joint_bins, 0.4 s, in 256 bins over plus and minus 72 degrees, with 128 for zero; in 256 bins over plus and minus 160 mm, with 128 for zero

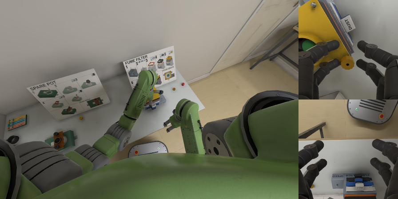R joints -3 -53 38 128 120 148 18, 233 -191 179, 0 0 -100, -26 97 0, 79, tips 18 -48 147, 18 47 146, -18 48 147, -18 -48 147. L joints -36 6 26 81 118 150 141, 427 -60 162, -1 0 -100, -97 24 1, 28, tips 19 22 147, 18 -22 147, -18 -23 146, -18 23 147. Torso joints 810. Base. Camera 93 -12 856, 44 -7 -89, -17 -99 0

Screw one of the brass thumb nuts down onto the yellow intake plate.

128 128 128 128 128 128 128 161 128 128 128 128 128 128 128 128 128 128 128 128 128 128 127 129 128 127 132 57 128 128 128 128 128 128 128 128 128 128 128 128 128 128 128 128
